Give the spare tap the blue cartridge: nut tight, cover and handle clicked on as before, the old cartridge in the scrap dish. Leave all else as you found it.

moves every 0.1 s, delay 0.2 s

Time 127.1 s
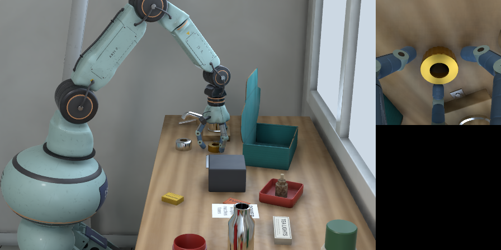C518 R525681742499600499454500589064t500460647i535520647m465520647e472555717

Rt500510497i486492495m514492495
Rt500525488i468482481m532482481
Rt500535479i457476467m543476467
Rt500531483i461478473m539478473
R500499500t500529484i462479474m538479474
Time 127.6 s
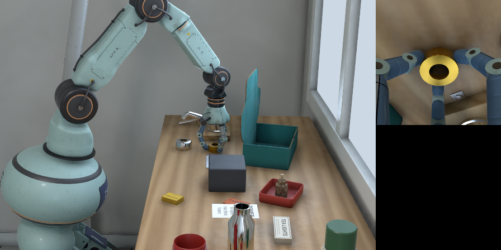C518 R525682742499600499454500589044t500471646i527515646m473515646e472555717

R500497500t500528485m538478474
R500491500500499500500i461478473m538478473
R499483500500497500500t500529484i460478472m539477472
R499475501500491500500
R500468501500482500500t500530484i460478471m540478471
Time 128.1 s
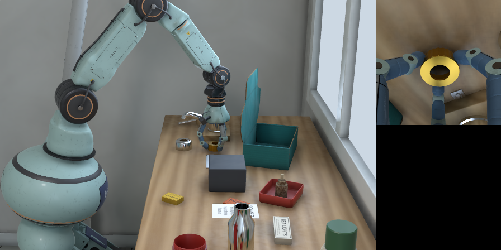C518 R525679742499600499453500588043t500472645i526515646m473515646e470553717

R501462502500477500500
R500457504500475500500t500531483i459477470m541477470
R500455507500473500500
R501454510500472500500
R501456515500472500500
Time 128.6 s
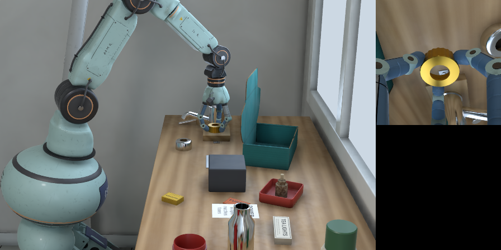C518 R525656744500600500420500560043t500472645i526515646m474515646e459546713

R501458520500471500500
R502463527500471500500
R503469534500471500500
R504479540500471500500
R504489544500472500500
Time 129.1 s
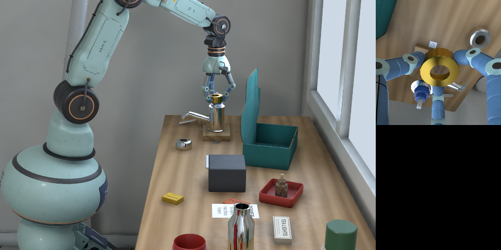C518 R526635756501600500400501509043t500472645i526515646m474515646e455544715

R504502543500474500500
R504512541500475500500
R503521530500477500500
R502527517501480500500
R501526506501487500500t500530484i459478470m541478470
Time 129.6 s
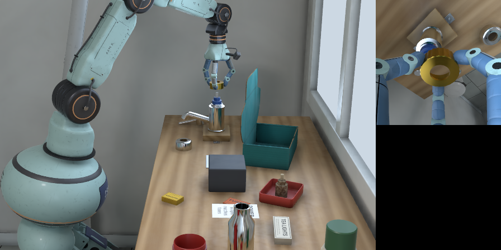C518 R528636777500600499407500464043t500472645i526515646m474515646e463551726

R500521501
R500513500
hold
hold
R499500499
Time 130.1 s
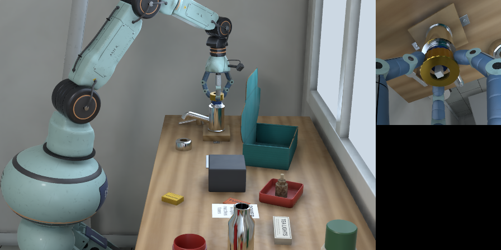C518 R529647780500600500413500450043t500472645i526515646m474515646e466554728

R499503500
R500506501
R500507501
R500507500
R500506500
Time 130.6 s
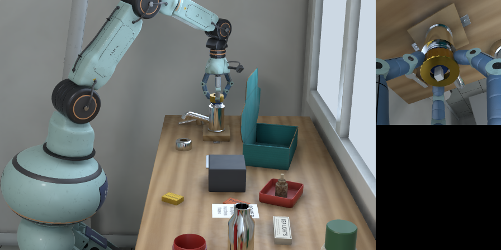C518 R528649780500600500413500450043t500472645i526515646m474515646e466554729

R500506500
R499504500
Ri458479469
Rt500531483m541478470
Rt500532483i457478468m542477469
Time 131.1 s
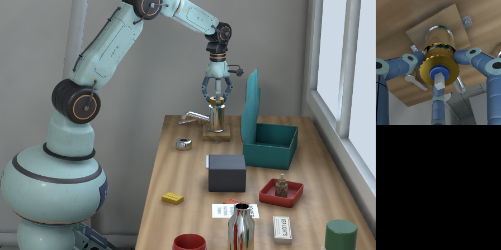C518 R528651780500600500413500450043t500472645i526515646m474515646e467555729

Rt500532482m542477468
R499500500
R499498500
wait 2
R499500501
R499502501
hold
R499502500
Ri456479467
hold
R499502501500504500500
R499502501500523500500
R499502500501543500500
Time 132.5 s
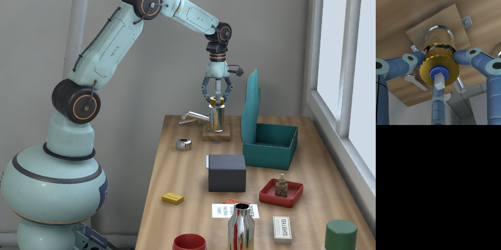C518 R529651780500600500413500451043t500472645i526515646m474515645e467555729

R499502500501553500500
R499502501500556501500
R499502501500556501500
R499502501500555500500
R499502501500555500500m543477467
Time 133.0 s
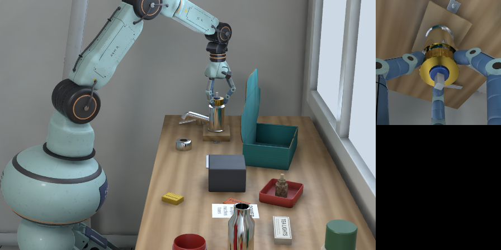C518 R529651779500600500406500533043t500472645i526515645m474515646e467555729

R499502502501556500500
R499502502501555500500
R499502502500556501500
R500502502500555501500t500533481i456479466
R500502502500555500500
